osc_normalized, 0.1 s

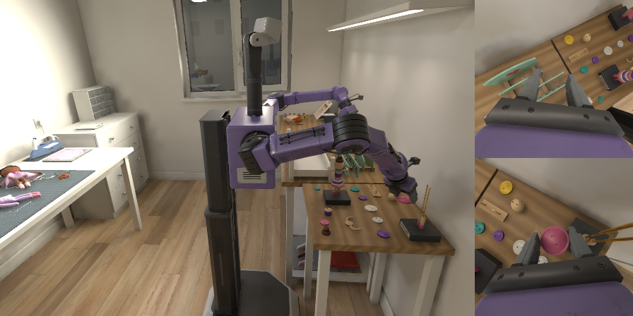R 629 -57 904, 46 38 -80, 64 -77 1, 56. L 558 424 1045, 45 -36 -82, -63 -78 0, 50. Base. Camera 134 -1096 1482, -14 92 -37, 99 13 -5

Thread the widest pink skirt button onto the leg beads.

[-0.021, -0.080, 0.096, -0.002, -0.002, 0.108, 0.01, 0.000, 0.000, 0.000, 0.000, 0.000, 0.000, -0.07, 0.000, 0.000, 0.000]
